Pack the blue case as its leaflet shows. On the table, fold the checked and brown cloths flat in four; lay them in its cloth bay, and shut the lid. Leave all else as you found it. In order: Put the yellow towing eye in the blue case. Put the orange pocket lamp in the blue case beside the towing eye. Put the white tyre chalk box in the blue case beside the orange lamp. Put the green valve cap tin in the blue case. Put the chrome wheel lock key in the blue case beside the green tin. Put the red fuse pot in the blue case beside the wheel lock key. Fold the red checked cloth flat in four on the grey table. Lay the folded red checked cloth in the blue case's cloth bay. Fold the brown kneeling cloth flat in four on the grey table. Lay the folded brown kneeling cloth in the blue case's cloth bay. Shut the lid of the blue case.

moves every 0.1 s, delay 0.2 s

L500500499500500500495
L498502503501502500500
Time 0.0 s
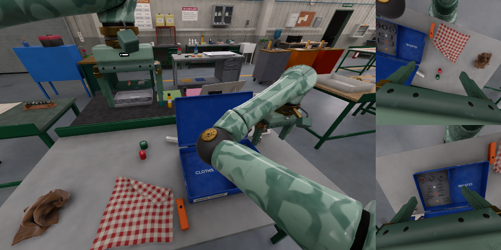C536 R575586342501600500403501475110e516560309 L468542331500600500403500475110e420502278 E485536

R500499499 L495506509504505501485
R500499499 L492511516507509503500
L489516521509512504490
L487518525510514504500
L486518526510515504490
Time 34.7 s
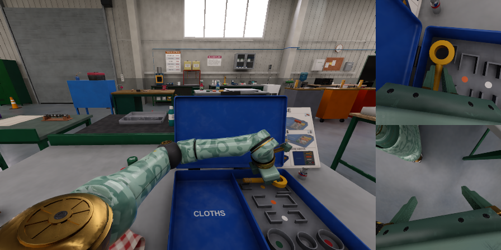C520 R596574192500600500573500568110e589544125 L578597353540587529502531405017e485561349 E556520

L497500499506499503500e504489500
L498505499
L500507499e500498500
L502507497500503500500e501498500
L506502496500505500500e502497500
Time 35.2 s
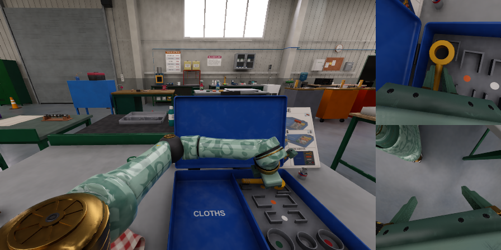C520 R596574192500600500573500568110e589544125 L577599353536585538501540408017e486557349 E556520

L505500497495504499500e501500500
L502501499490501499500
L500501499489500497500
L499502500491499496500
L499503500495499495500
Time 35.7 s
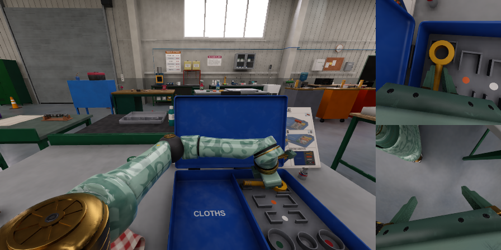C520 R596573192500600500573500568110e589544125 L578601353538588527498530404017e485557349 E556520

L498504500498499495500
hold
L498501500
hold
hold
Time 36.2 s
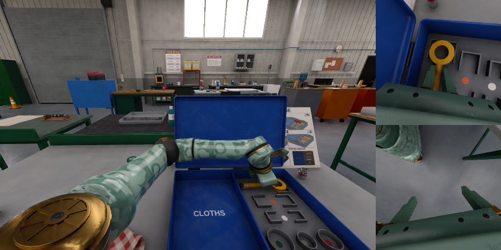C520 R596574192500600500573500568110e589544125 L578602353544587523501525403017e482560350 E556520

L498502500500500501510
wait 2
L499503499
L499496499
L499484499
L496468497
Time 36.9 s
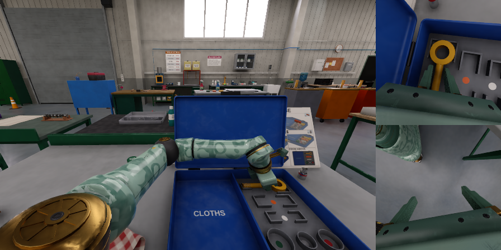C520 R596574192500600500573500568110e589544125 L578602353544587523501525403026e482560350 E556520

L490457493499499502500
L481459487496499506511
L471471481493499511500
L463482476491498515509
L458487472490498517500
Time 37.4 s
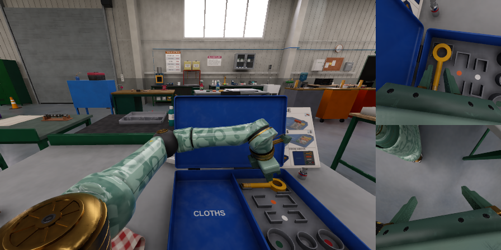C520 R596574192500600500573500568110e589544125 L572586349539590520501522402038e481549351 E556520

L456488470490498518509
L456488470490498518500
L460489473491498516504
L467491479493498513500
L479494486495499508500
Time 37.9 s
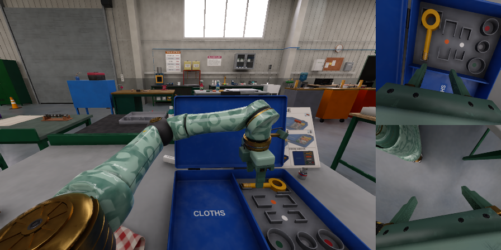C520 R596574192500600500573500568110e589544125 L551579336510599506500506400060e477541352 E556520

L490498493
L497500498499500502500
hold
hold
hold
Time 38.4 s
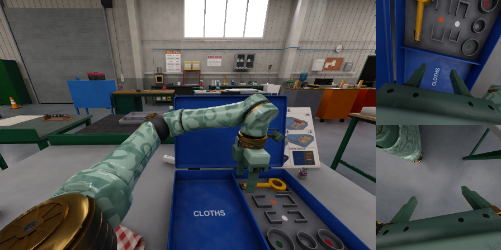C520 R596574192500600500573500568110e589544125 L544577331500600501501501400059e476539351 E556520

B499500503
B498500506
B497500510
B497499512
B496499514
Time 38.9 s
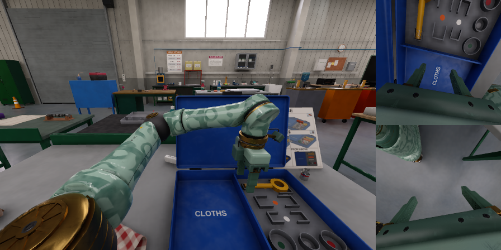C520 R596574192500600500573500568110e589544125 L544577331500600501501501400059e476539351 E556520

B496499515
B496500517
B495499517
B495499517
B496499515
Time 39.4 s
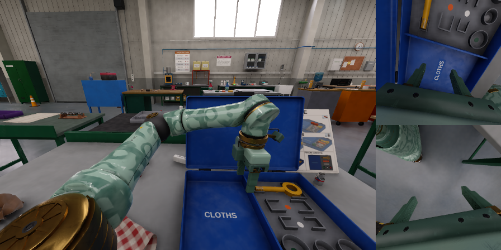C520 R596574192500600500573500568110e589544125 L544577331500600500501500400059e476539351 E556520

B497500514
B497500512
B497500509
B498500505
hold
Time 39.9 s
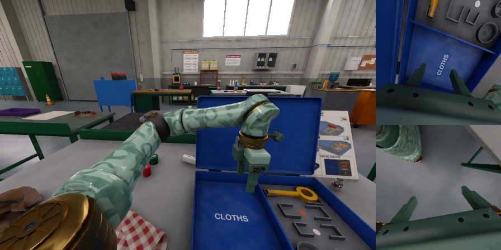C520 R596574192500600500573500568110e588544125 L544577331500600500501500400059e476539351 E556520

hold
B500500501
B500499502
B499499502
B499500503
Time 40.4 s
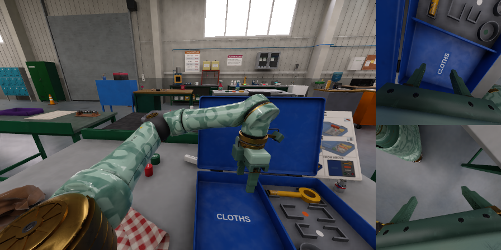C520 R596574192500600500573500568110e589544125 L544577331500600501501501400059e476539351 E556520

B499500503
B499500504
B499500505
B499500505
B498500505
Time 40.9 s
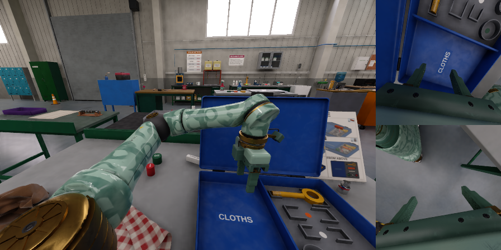C520 R596574192500600500573500568110e589544125 L544577331500600501501501400059e476539352 E556520

B498500506
B498500507
B498499507
B498499507
B498500508
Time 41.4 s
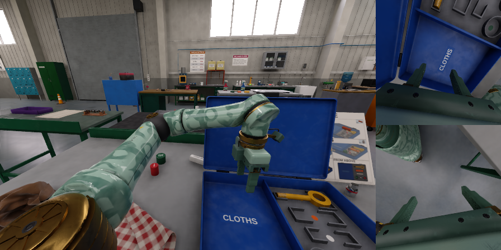C520 R596574192500600500573500568110e589544125 L544577331500600501501501400059e476539352 E556520

B498500508
B498500509
B498499509
B497499509
B497500509
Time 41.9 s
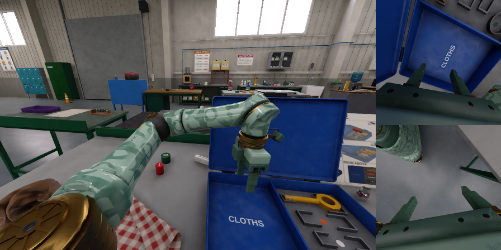C520 R596574192500600500573500568110e589544125 L544577331500600501501501400059e476539351 E556520

B497500509
B498500509
B498499509
B498500509
B497500510
